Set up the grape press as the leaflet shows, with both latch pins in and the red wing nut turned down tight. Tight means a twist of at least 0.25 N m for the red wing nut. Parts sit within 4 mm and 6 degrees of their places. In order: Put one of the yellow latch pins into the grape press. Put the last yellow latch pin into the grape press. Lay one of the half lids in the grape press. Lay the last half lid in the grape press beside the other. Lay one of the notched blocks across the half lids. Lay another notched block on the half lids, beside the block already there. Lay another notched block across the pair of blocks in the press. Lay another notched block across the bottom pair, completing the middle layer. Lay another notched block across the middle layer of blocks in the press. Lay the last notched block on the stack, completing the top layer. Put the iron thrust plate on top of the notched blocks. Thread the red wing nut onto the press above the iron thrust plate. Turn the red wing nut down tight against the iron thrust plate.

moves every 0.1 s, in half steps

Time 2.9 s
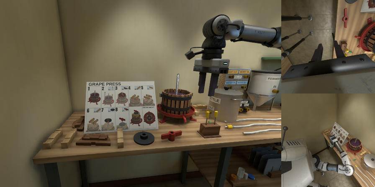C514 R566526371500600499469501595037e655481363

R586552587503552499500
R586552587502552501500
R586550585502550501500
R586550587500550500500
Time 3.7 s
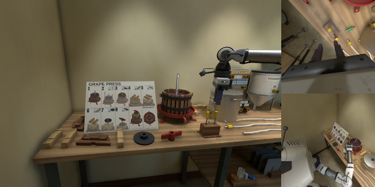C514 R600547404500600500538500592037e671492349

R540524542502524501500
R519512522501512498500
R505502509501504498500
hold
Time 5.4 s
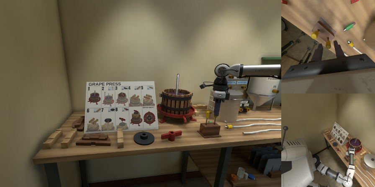C514 R605564410501600497549502587037e670500351

hold
R500500500500500500464
hold
hold
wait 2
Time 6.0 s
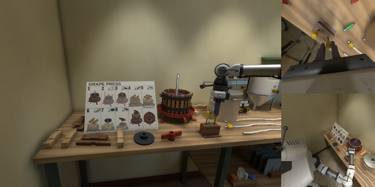C514 R605564410501600497549502587015e670500351

hold
hold
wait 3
R500482500
R500460500
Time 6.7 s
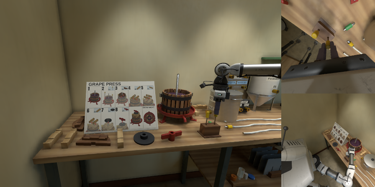C514 R605562410501600497549502587014e670499351

R500436500
R503420499e500470496
R515410500e503464488
R530406501
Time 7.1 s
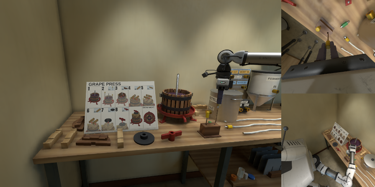C514 R606546410501600497549502587014e670493349

R548402502
R559398500
R565396501
R565396501
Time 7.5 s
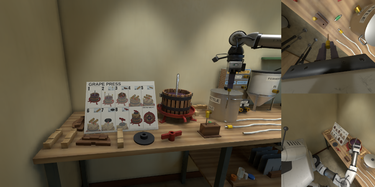C514 R618525410501600497549502587014e673483343

R563402502
R556410501
R544432500
R529454500
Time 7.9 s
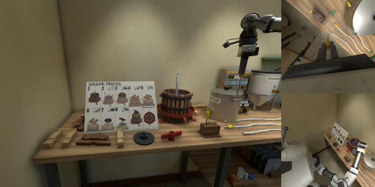C514 R628509410501600497549502587014e673476338

R515478500
hold
hold
hold
B503502503
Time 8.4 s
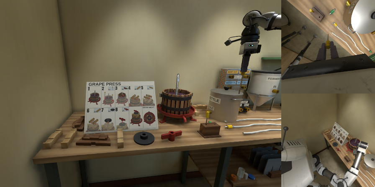C514 R630507410501600497549502587014e673475337

B512506511
B526514522
B539521533
R495504506 B549527542
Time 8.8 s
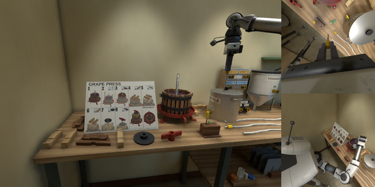C514 R616507420501600497544502590014e663475350

B554530547
B555531547
B552529544
B545525539
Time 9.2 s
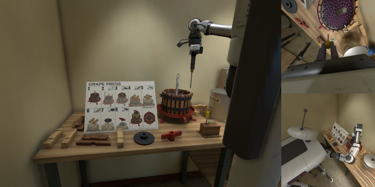C514 R574507444502600497531502595014e634475378

B534518530
B520511518
hold
hold
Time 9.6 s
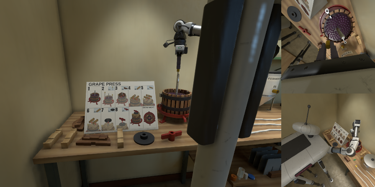C514 R561507450502600497526502596014e620474390

hold
hold
hold
hold
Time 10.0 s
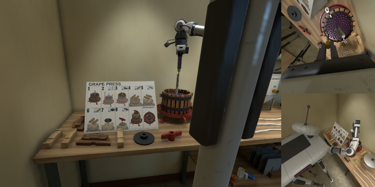C514 R561507449502600497526502596014e621475389

hold
hold
hold
R488508506500498500500
R472516513502494501500
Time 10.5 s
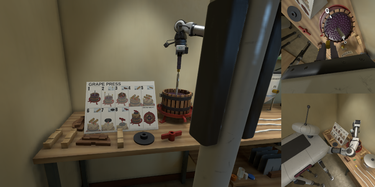C514 R560508450501600497526502597014e620475390

R445522525502492501500
R423522533502488501500
R409524538503488502500
R413526536503488502500
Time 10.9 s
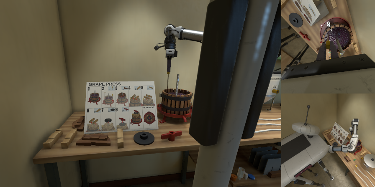C514 R547512456501600498519501598014e611476399

R433524526503490502500
R456518517
R481508508
R493502502
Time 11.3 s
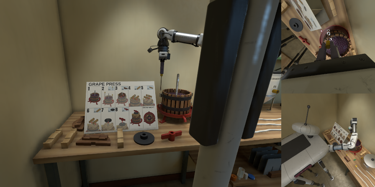C514 R537516460500600500515500599014e605478404

R500500500500498500500
R500500500
hold
hold
hold
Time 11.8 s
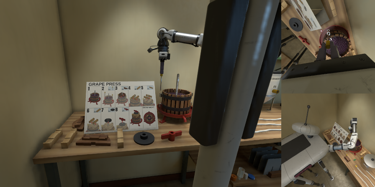C514 R537516460500600500514500599014e604478404

R502508501
R504516501500500497500
R504522501
R502520501
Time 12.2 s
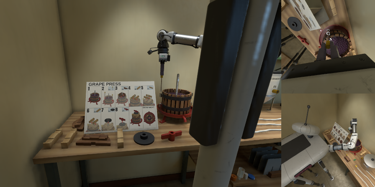C514 R538519460501600499514500599014e605479405

R502522501
R502526501
R500540500
R500550500
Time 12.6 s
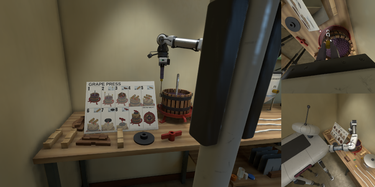C514 R538524460501600500514500599014e606482405

R500560500
R500560500
R500556500
R500548500
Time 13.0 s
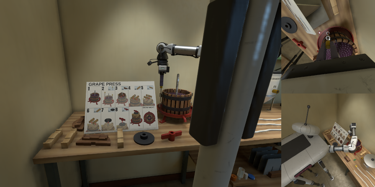C514 R538537460501600499514500599014e607487405

R500544500
R500540500
R500532500
R500524500
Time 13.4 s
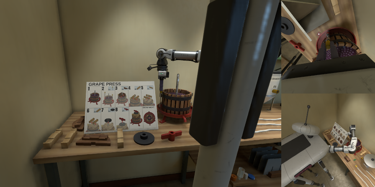C514 R538544460501600499514500599014e608491406

R500512500
hold
hold
R500502500
R500504500
hold
hold
R500500500
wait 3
R500500500500500500512
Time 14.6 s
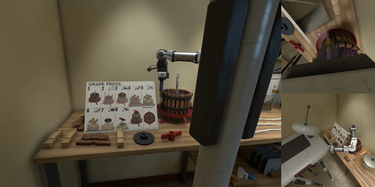C514 R538546460501600500514500599014e608492406

hold
hold
hold
hold
hold
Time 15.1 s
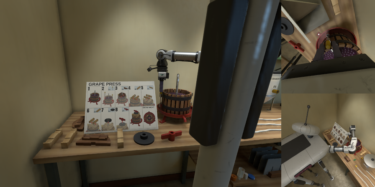C514 R538546460501600500514500599026e608492406

R500494500
R500478500
R501462496500504500511
R502450484500510500500
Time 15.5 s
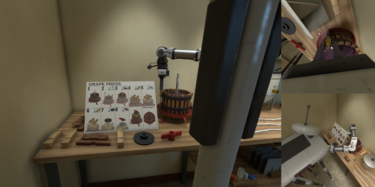C514 R538541460501600500515500599026e608490405

R513452467500522500500
R536466444502538501500
R561484426502554501500
R578500417500562500500
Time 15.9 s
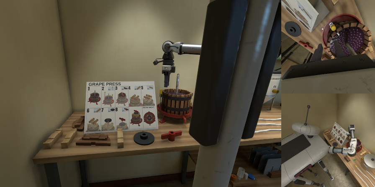C514 R544535450501600500538499593037e616485398

R587508416499564502500
R591516416499562502500
R594520416499558502500
R594526419500550500500
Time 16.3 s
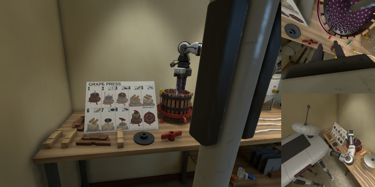C514 R564538431500600500576500565037e633484378

R595530422500538500500
R595536425498524499500
R592538428497514500500
R587540431
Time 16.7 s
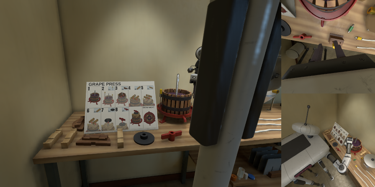C514 R583545416500600500585500552037e644488354

R577536441500502500500
R556528458
R534516473
R514508488498500499500
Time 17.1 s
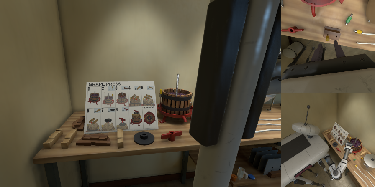C514 R593550408500600501585500552037e648493337

hold
hold
hold
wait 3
R499518502497500500500e501512508
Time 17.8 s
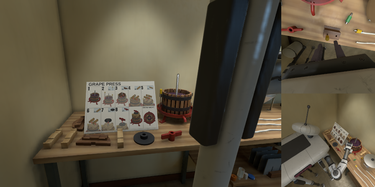C514 R593550408500600500585500552037e648493336

R497536500494500498500e502518517
R496550502494500498500
R496550502496500499500
R498548499
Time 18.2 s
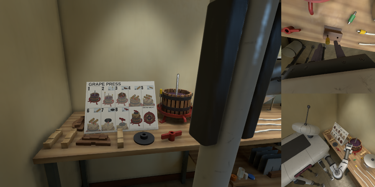C514 R592558408501600497585501552037e648497340

R500538497
R500522500
hold
hold
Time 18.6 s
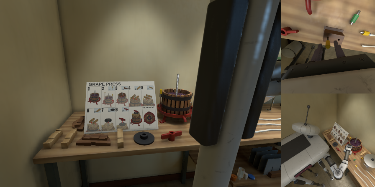C514 R592564408501600496585501552037e648499340

hold
R500500500500500500463
hold
hold
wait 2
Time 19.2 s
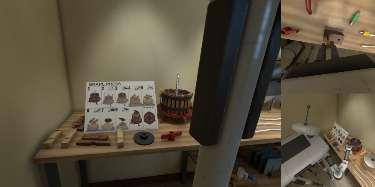C514 R592564408501600496586501552015e648499340

hold
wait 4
R500480500
R500456500
R500428503
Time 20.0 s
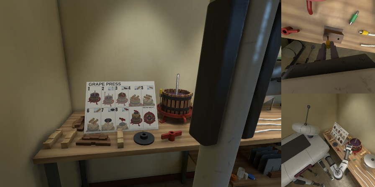C514 R592560408501600496585501552015e648497340

R503414510
R507412536
R509416566500496500500
R511422593
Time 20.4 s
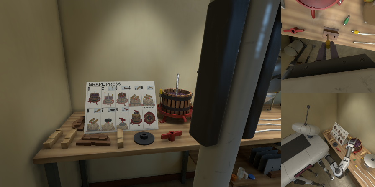C514 R593543415501600496585501553015e646488344

R513424607503494500500
R513428612504494501500
R515428614504494501500
R513432617503494500500
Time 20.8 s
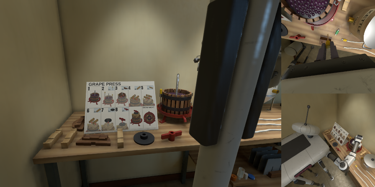C514 R596528437500600497583502556015e641482361

R507434617503494500500
R495446616503494500500
R487458610504494498500
R480478586
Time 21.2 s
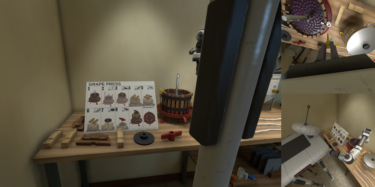C514 R596517457499600498581501559015e630477379

R480492561503496500500
R487502530
R497502510
hold
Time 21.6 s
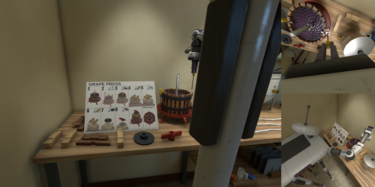C514 R593516468500600500579500561015e625477386

hold
hold
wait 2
R500510497
R500520497500500497500
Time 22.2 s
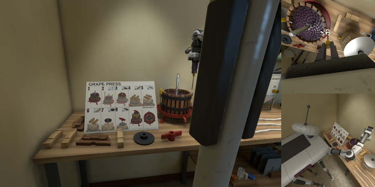C514 R593517467500600500579500561015e625477386

R500524497
R498522499
R501524498
R500528500
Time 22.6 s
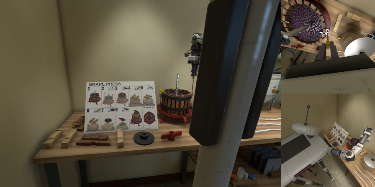C514 R593521467501600500579499561015e626479385

R500538500
R499548502
R500558500
R500562500
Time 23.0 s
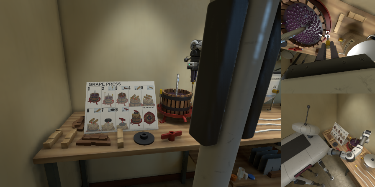C514 R593532467501600499579499561015e628483385

R500556500
R500550500
R500542500
R501540498e507526498
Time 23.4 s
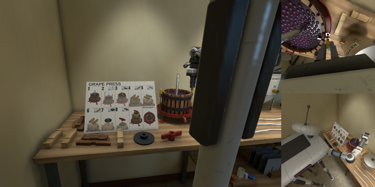C514 R593542467501600500579499561015e629488385

R501532498e504524501
R500524500
hold
R500504500
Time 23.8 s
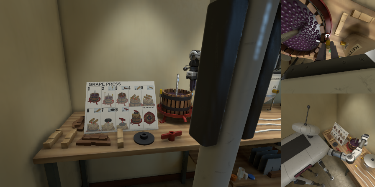C514 R593546467501600500579499561015e630492385

hold
hold
R500500500500500500512
hold
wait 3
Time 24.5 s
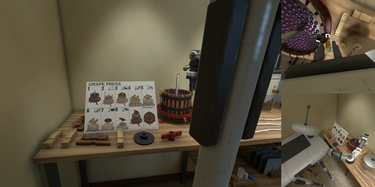C514 R593546467501600500579499561027e630492385

hold
R500490500
R500468500
R497436500500500500523
R496408499
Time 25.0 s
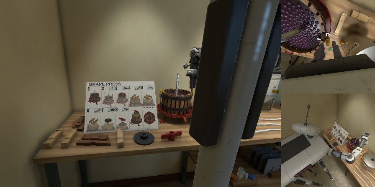C514 R593540467501600500579499561027e629489385

R488386499
R481374495500502500500
R459384491502502501500
R430408483502504501500
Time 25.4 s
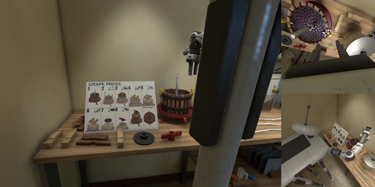C514 R589516466501600500580499560050e625477386

R402440476503506500500
R381470470504506501500
R371490467504506501500
R366498466506508502500
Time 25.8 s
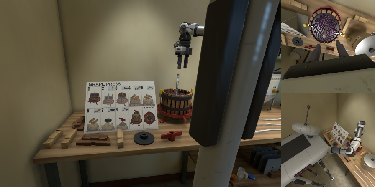C514 R567508461501600503582498557050e619471389

R366500466506508502500
R366502466506508502500
R369500466504508501500
R366500466504508501500e437496547
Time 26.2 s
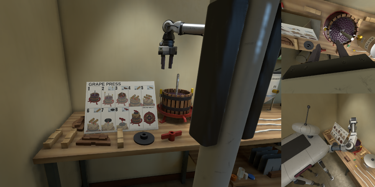C514 R543508455500600507585496552050e609466395

R368500467504508501500e431510555
R368500467506508502500e425506550
R369500466506508502500e414490542
R368500465504506501500e406504545
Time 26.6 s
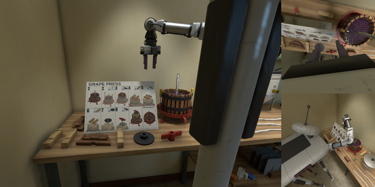C514 R517508448501599510588495547050e594466405

R366500466504506501500e397510544
R368502467504508501500e392504534
R368500467507508501500e387490521
R369498466507508501500
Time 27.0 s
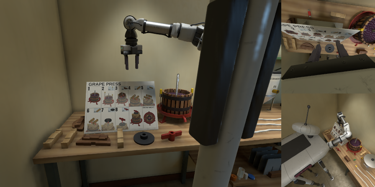C514 R486508441502599514591493542050e572466412

R368498467506508502500
R368500467504508501500
R368500467504508501500
R368500465507506501500
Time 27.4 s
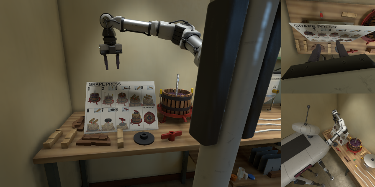C514 R460508434502598517593491536050e546465412

R368500467507506501500
R368500467507508501500
R369502469507508501500
R368506467507508501500
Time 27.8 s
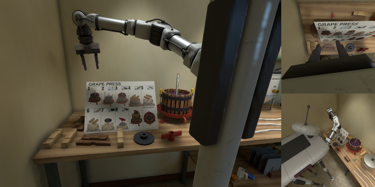C514 R433508427504598522595489531050e519466404

R378524470506508499500
R396550477506508499500
R425584489507508501500
R456612498507508501500
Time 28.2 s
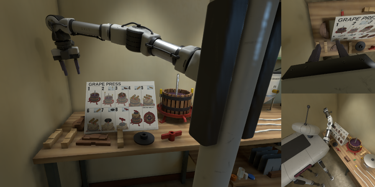C514 R413514422506597524596488526050e496475390

R479632507507508501500
R491638508506508499500
R497638508506508499500
R498636506506508499500
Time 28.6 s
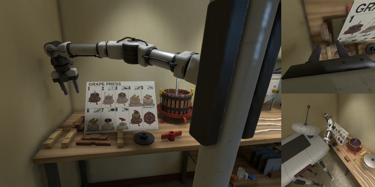C514 R409543423508595529597486518050e493487392

R498634506506508499500
R497628508506506499500
R496608505504506501500
R498580503503504500500
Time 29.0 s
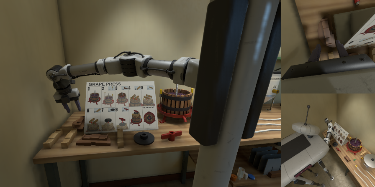C514 R408569424510594532598485513050e491500392

R500546503
R500520500
hold
R500500500
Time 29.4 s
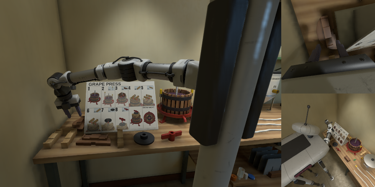C514 R408575425511594532598485512050e490504391

hold
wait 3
R502514507500502500500
R503532515
R507548521
